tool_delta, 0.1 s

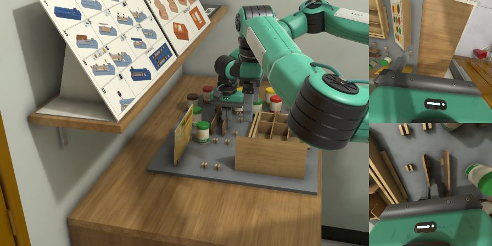R 134 691 1390, 0 100 0, -96 0 27, 2. L 154 443 981, 0 100 0, -27 0 -96, 110. Base. Camera 723, -1 44 90, 100 2 0

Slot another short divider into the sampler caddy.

R499500494500500500498 L500500500 B500500500
